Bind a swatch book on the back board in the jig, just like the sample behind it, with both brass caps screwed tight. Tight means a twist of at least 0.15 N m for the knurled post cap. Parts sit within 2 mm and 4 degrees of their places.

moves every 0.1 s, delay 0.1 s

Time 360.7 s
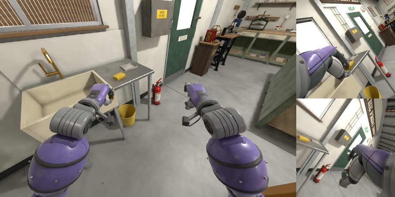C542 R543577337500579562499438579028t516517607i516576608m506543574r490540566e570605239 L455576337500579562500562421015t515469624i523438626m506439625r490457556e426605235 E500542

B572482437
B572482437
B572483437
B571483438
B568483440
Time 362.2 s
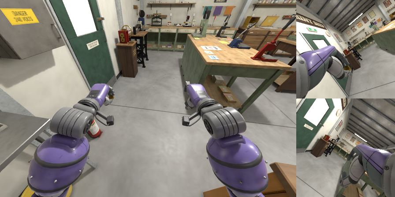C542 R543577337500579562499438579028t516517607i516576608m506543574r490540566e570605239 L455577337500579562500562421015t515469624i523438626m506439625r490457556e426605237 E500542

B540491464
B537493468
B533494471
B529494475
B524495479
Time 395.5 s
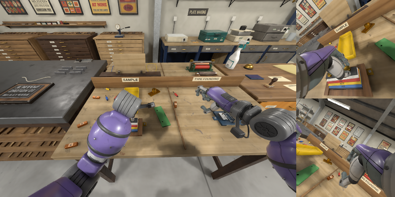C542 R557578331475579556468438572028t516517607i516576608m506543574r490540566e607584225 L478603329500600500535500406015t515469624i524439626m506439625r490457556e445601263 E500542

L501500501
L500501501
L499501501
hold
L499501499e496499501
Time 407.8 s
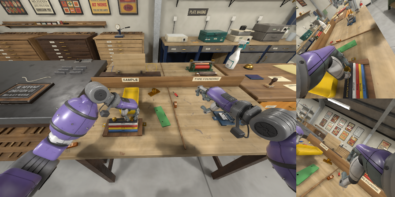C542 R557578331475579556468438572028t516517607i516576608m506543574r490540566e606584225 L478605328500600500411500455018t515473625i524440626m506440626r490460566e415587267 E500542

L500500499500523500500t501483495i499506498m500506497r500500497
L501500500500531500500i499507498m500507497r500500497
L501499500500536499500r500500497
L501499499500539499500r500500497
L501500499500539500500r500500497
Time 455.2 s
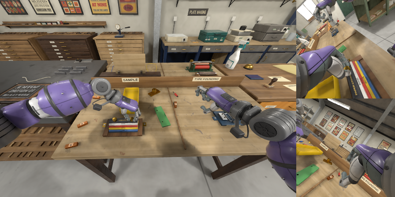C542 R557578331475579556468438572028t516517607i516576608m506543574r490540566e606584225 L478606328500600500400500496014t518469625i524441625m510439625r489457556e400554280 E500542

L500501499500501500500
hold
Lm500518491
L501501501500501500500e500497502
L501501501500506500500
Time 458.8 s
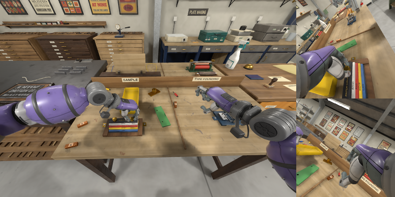C542 R557578331475579556468438572028t516517607i516576608m506543574r490540566e606584225 L478606328500600500412500453014t516469624i524440625m505439625r490460563e396552276 E500542

Lr500500497
hold
Lm500517491r500499497
hold
L500501500500501500500
L501501500500506500500t503466484r500499498
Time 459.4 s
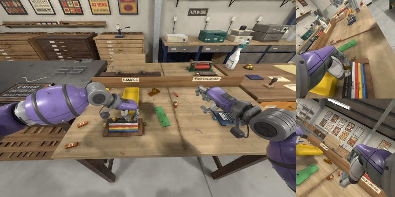C542 R557578331475579556468438572028t516517607i516576608m506543574r490540566e607584225 L478606328500600500412500453012t516468624i526441625m504441625r490459558e395552276 E500542

L501501500500512500500
L501501500500515500500
L501501500499515500500t501466484i495518492r500499499
L501501500499509500500
hold
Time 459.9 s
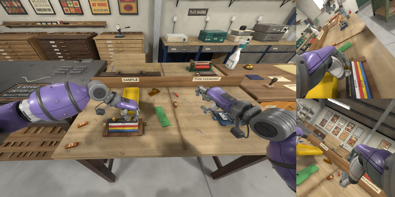C542 R557578331475579556468438572028t516517607i516576608m506543574r490540566e607584225 L478606328501600500404500472012t518468624i525441625m503442624r490457556e397552277 E500542

hold
L501501499500507500500
L501501499500513500500
L501501499500515500500t499466484m502514493
L501501499500514500500
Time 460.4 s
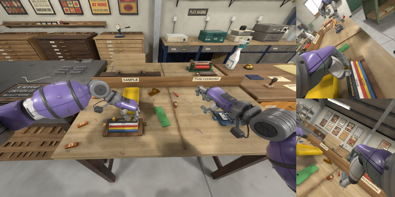C542 R557578331475579556468438572028t516517607i516576608m506543574r490540566e607584225 L478606328501600500401501485011t519468624i525441625m503442624r490457556e398553278 E500542

L501501499500509500500
hold
Lt497465484i495519492
L501501498499501501500
hold
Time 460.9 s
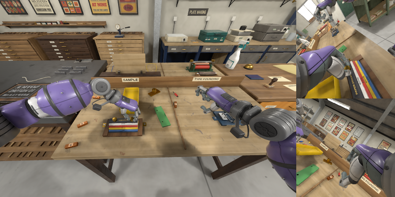C542 R557578331475579556468438572028t516517607i516576608m506543574r490540566e607584225 L478606329501600500400501495012t518468624i525440625m505442625r490457556e400553280 E500542

hold
L501501498500507500500t496465484
L501501498500513500500
L501501498499515500500e509499508
L500501498499514500500
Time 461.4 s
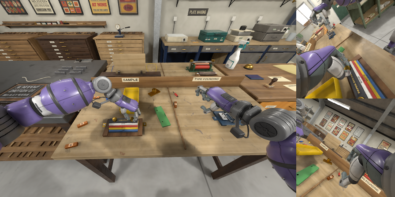C542 R557578331475579556468438572028t516517607i516576608m506543574r490540566e607584225 L478606329500600501400500508013t518469624i525440625m505442625r490457556e402554281 E500542

L500501498499510500500
hold
Lt496465484
hold
L501501498500501501500
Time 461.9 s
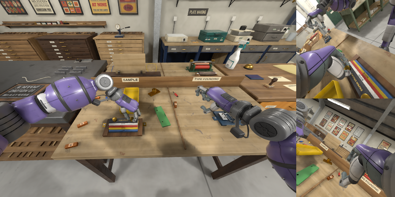C542 R557578331475579556468438572028t516517607i516576608m506543574r490540566e606584225 L478606329501600500402501518013t517468624i525440625m505442625r490457556e404554283 E500542

L501501498500507501500
L500501498499513500500t495465483
L500501498499515500500
L500501498500514501500
L500501498500509501500
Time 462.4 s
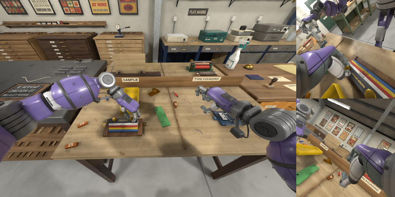C542 R557578331475579556468438572028t516517607i516576608m506543574r490540566e606584225 L478606328501600500406500535013t516468624i525440625m505441625r490457556e407554285 E500542

L500501498499504500500
hold
hold
L500501498500507501500
L500501498500514501500
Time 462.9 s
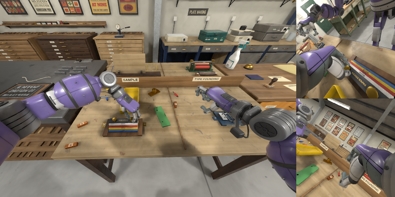C542 R557578331475579556468438572028t516517607i516576608m506543574r490540566e606584225 L478606329501600500409501541013t516468624i525440625m505441625r490457556e409554287 E500542

L500501498499516501500
L500501498499515501500
L500501498499509500500
hold
L500501498500502501500
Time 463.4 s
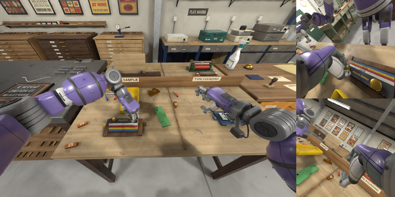C542 R557578331475579556468438572028t516517607i516576608m506543574r490540566e606584225 L478606329501600500419501559013t517468624i525440625m505442625r490457556e414554290 E500542

Lt494465483i495520491m501514493
Lt496473489i496516494m500510495
L500501498499500500500t498490497i500506498m500504498
L499500498499497500500t502500500i502500500m499500500e496497499
L500500498500488501500t502501500i501499500m500499500
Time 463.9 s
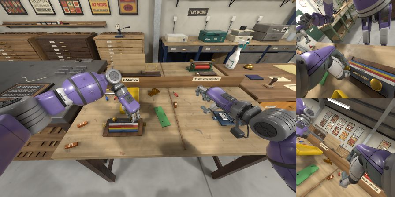C542 R557578331475579556468438572028t516517607i516576608m506543574r490540566e606584225 L478606328501600500419501558014t514470624i524440625m505442625r490457556e414554290 E500542

L500499498500477501500t502501500i500498500m500498500
L500498499500465500500t501501500i500497500m500497500
L500498500500456500500t501503500i500494500m500493500r500501501
L499499500500452500500t500505500i499494500m501492500r500501505e470493477
L499500500500455499500t499503500r500501505
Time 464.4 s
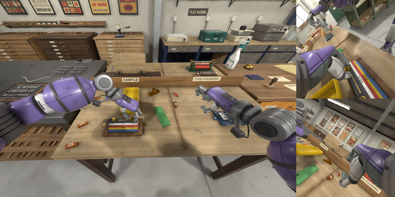C542 R557578331475579556468438572028t516517607i516576608m506543574r490540566e607584225 L478605328499600500400499504024t516474624i525434625m505435625r490458557e403553283 E500542

L500500500501461499500t499501500r500501505
L500501500500472499500r500501505
L500500500500485499500m501500500r500501504
L500500500t500499500r500501503
hold
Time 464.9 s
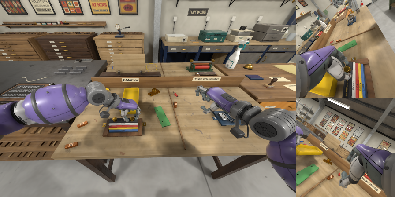C542 R557578331475579556468438572028t516517607i516576608m506543574r490540566e606584225 L478605328500600500412500452030t515476625i524431625m506431625r490459565e395551276 E500542

hold
hold
Le502512498
Le504521495
L500501499e505524494
Le506522495
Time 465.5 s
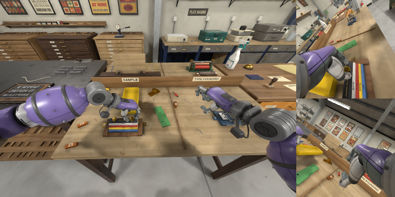C542 R557578331475579556468438572028t516517607i516576608m506543574r490540566e606584225 L478605328500600500412500453029t515475625i524431625m507431625r490460566e396556275 E500542

Le507523495
Le508521495
hold
hold
hold
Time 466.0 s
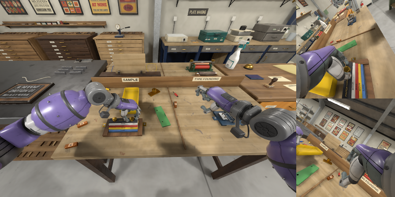C542 R557578331475579556468438572028t516517607i516576608m506543574r490540566e607584225 L478605328501600500412501453029t515475625i524431625m507431625r490460566e399566272 E500542

L500502501500500501500t500497500i500503500m500502500
L500503501t500495500i500505500m500505500
Lt500495500i500505500
Lt499494500i500505500m500505500
Lt499494500i500505500m500505500
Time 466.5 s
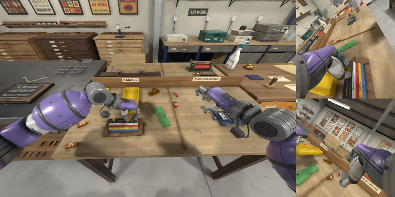C542 R557578331475579556468438572028t516517607i516576608m506543574r490540566e607584225 L478605329499600500412500453021t516472625i524436625m507436625r490460566e399566272 E500542

Lt500494499i500505500m500505500
L500502500t500497499i500501500m500501500
Lt501483494i498507497m499506497r500500499
Lt503469488i497513495m499512494r500500497
Lt505461481i497518492m499516491
Lt505463483r500500497
Li497519493m499516492r500500497
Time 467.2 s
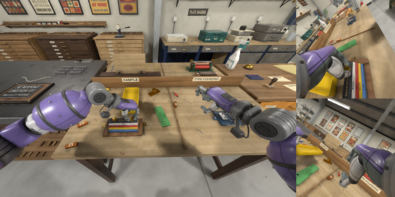C542 R557578331475579556468438572028t516517607i516576608m506543574r490540566e607584225 L478606328500600500412500453014t515468624i524439625m506439625r490460563e399566272 E500542

Li496518493
Lr500500497
L501501500500501500500
L501501500500507500500t505463482r500499497
L501501501500512500500
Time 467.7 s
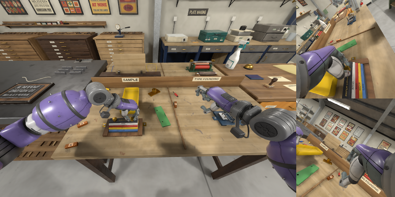C542 R557578331475579556468438572028t516517607i516576608m506543574r490540566e607584225 L478606328500600500412500453013t515468624i524440625m505440624r490460559e399566272 E500542

L501501500500514500500
L501501500500514500500i496518492r500499499
L501501500499510500500
hold
L501501500500501500500t501464483m501513494r500499499
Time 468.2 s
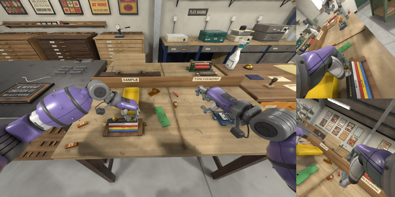C542 R557578331475579556468438572028t516517607i516576608m506543574r490540566e607584225 L478606328500600500404500473013t518468624i523439625m505441624r490458557e401566275 E500542

hold
L501501499500501500500
L501501499500506500500t499463483i498520492
L501501499500512500500
L501501498499515500500
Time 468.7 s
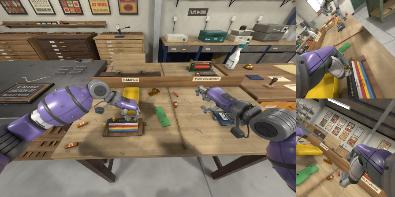C542 R557578331475579556468438572028t516517607i516576608m506543574r490540566e607584225 L478605329500600501402500480013t519468624i525439625m506441624r490457556e401566275 E500542

L501501498499515500500t496464483
L502501498499510500500
hold
Lt493464483
hold
L501501497500503500500t492465483
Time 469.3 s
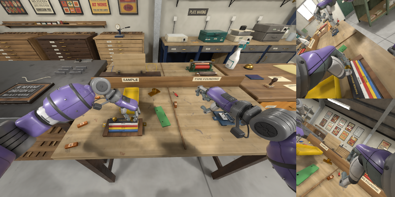C542 R557578331475579556468438572028t516517607i516576608m506543574r490540566e607584225 L478605329500600500400500495012t522468624i526439625m506442624r490457556e404565277 E500542

L501501497500509500500
L501501497499515500500
L502501497499511500500
Lt493465483i494521491m500511494
hold
